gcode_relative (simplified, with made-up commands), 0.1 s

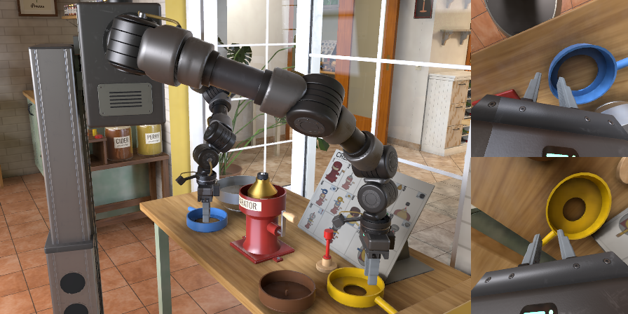R 592 -351 96, 0 0 -100, 32 95 0, 32. L 289 175 63, 0 0 -100, 27 96 0, 32. Base. Camera 28 -1229 678, 24 93 -28, 97 -25 0

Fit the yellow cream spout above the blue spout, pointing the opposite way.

T2 G91 G1 X-0.6 Y0.2 Z-9.1 A0.0 B0.0 C-0.3 S32.4
